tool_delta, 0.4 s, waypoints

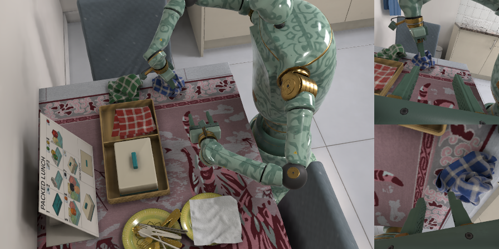R -96 1510 1405, 24 95 17, -60 1 80, 39. L 28 1416 1140, -20 17 96, 98 3 20, 58. Base. Camera 1629, -1 79 61, 100 1 0

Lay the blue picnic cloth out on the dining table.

R495502504495494484500 L505510491498509497500 B500500500
